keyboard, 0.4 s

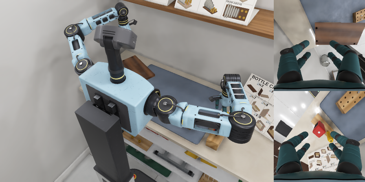R 380 997 808, 0 100 -1, -13 1 99, 56, tips 19 -36 131, 19 36 131, -19 36 131, -19 -36 131. L -135 842 1291, 1 100 0, 50 -1 -86, 51, tips 19 33 131, 19 -33 131, -19 -33 132, -19 33 131. Base. Camera 1291, -6 71 71, 100 8 0

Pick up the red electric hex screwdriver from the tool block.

R> f28 L> x1
